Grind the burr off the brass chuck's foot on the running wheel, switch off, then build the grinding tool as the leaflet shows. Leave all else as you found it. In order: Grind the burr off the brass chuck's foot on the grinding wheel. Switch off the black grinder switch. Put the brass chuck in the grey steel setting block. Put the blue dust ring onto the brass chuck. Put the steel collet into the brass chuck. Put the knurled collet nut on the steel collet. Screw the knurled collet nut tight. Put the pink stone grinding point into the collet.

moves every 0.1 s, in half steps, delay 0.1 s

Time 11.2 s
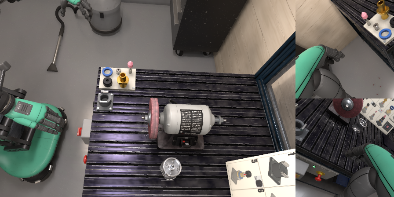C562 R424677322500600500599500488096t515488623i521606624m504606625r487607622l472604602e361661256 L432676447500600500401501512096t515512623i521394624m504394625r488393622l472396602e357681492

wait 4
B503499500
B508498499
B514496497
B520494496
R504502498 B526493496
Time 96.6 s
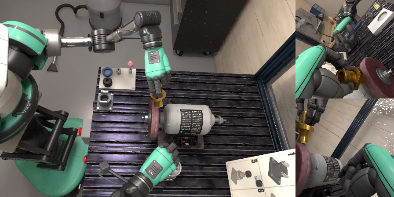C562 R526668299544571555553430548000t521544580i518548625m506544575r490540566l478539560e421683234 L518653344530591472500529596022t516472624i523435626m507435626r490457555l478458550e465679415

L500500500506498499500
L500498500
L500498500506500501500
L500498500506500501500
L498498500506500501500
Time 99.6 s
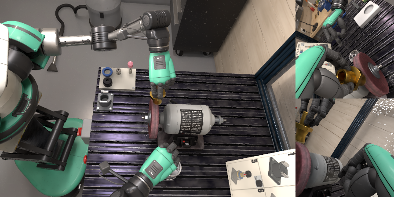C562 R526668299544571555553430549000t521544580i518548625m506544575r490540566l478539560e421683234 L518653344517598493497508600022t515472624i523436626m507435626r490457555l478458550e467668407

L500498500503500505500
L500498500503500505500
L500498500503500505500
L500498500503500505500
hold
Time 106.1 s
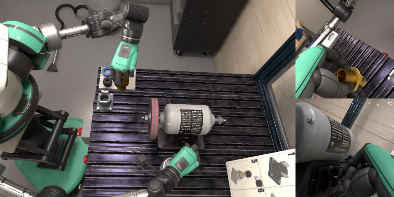C562 R551699306538576552564438546000t521544580i518548625m506544575r490540566l478539560e437687257 L485662360504600492535506593022t515472624i523436626m507435626r490457555l478458550e459673430

R500526502 L441550517508520500500e469512544
R498510500 L441550517508520500500e471516538
R499484494498500502500 L445552516506520501500
R498454489 L454554514506518501500
R488424483 L464554512504514501500
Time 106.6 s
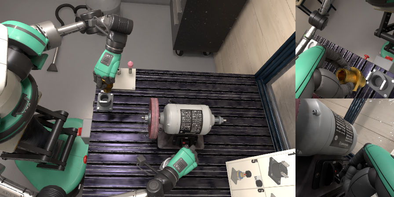C562 R550700306537577552564438546000t521544580i517549625m506544575r490540566l478539560e437689258 L471676364504600498551500586022t515472624i523435626m507435626r490457555l478458550e452678440

R470410479501498496500 L473554508504508501500
R447418473500498492500e466484435 L483548504502504500500
R429430471502496490500e452494423 L492538500
R419442469502496492500 L496520499
R416446470502494492500
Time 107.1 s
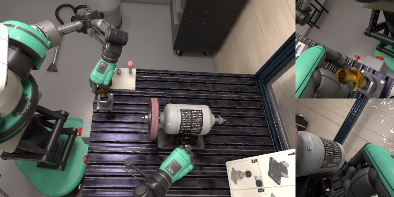C562 R539681301541575552560435547000t521544580i517548625m506544575r490540566l478539560e431684245 L467689366504600500555498583022t515472624i523436626m507435626r490457555l478458550e446682445

R418446471500494492500 L500496500
R420450473502494492500
R430456476502496492500
R445466481501496494500
R470480489
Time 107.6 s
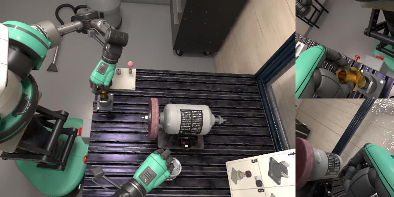C562 R520669294544572554554431548000t521544580i517548625m506544575r490540566l478539560e416685230 L467689366504600500555498583022t515472624i523436626m507435626r490457555l478458550e446683446

hold
hold
hold
hold
Lt504475491
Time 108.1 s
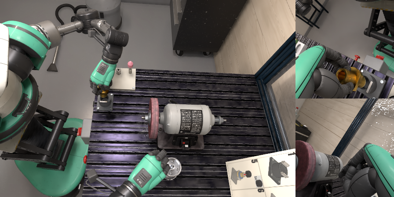C562 R518668293544571554553430549000t521544580i517548625m506544575r490540566l478539560e414684229 L467689366503600500555498583022t515472624i523436626m507435626r490457555l478458550e446683446

hold
R498496500
hold
hold
hold
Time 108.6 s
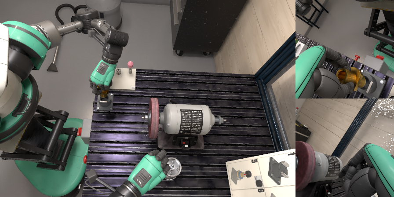C562 R518668293544571555553430549000t521544580i517548625m506544575r490540566l478539560e414684228 L467689366504600500555498583022t516472624i523435626m507435625r490457555l478458550e446683446

hold
hold
hold
hold
hold
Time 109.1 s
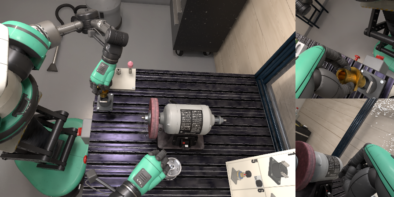C562 R518668293544571555553430549000t521544580i517548625m506544575r490540566l478539560e414684228 L467689366504600500555498583022t516472624i523435626m507435625r490457555l478458550e446683446

hold
Lt502475491
hold
hold
hold
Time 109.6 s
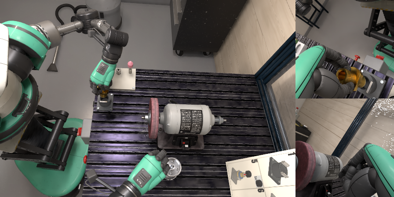C562 R518668293544571555553430549000t521544580i517548625m506544575r490540566l478539560e414684228 L467689366504600500555498583022t516472624i523435626m507435625r490457555l478458550e446683446

hold
hold
hold
hold
hold
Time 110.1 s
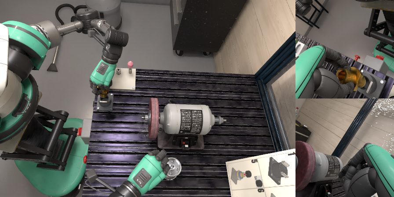C562 R518668293544571555553430549000t521544580i517548625m506544575r490540566l478539560e414684228 L467689366504600500555498583022t516472624i523435626m507435625r490457555l478458550e446683446

hold
hold
hold
hold
hold
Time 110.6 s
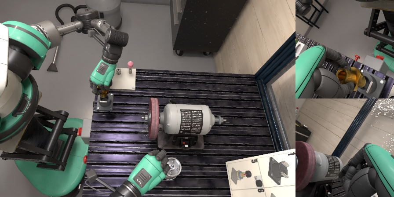C562 R518668293544571555553430549000t521544580i517548625m506544575r490540566l478539560e414684228 L467689366504600500555498583022t516472624i523435626m507435625r490457555l478458550e446683446

hold
hold
Lt501475492
hold
hold
